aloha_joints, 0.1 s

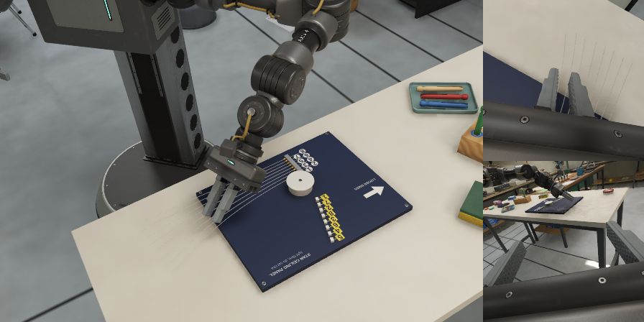R joints 34 43 -22 129 -48 12 -108, 440 -92 953, 14 99 -7, 99 -14 1, 110. L joints 62 85 -67 103 -37 2 -96, 561 510 835, 69 -30 -66, -39 -92 0, 16. Torso joints 579. Camera 1109 834 1573, -66 -30 -69, -33 94 -9
[1.075, 1.476, -1.173, 1.796, -0.637, 0.029, -1.681, 0.14, 0.588, 0.746, -0.383, 2.256, -0.841, 0.203, -1.893, 1.00, 0.579]

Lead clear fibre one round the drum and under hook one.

[1.058, 1.406, -1.182, 1.728, -0.616, 0.008, -1.710, 0.14, 0.587, 0.746, -0.383, 2.256, -0.840, 0.204, -1.893, 1.00, 0.579]
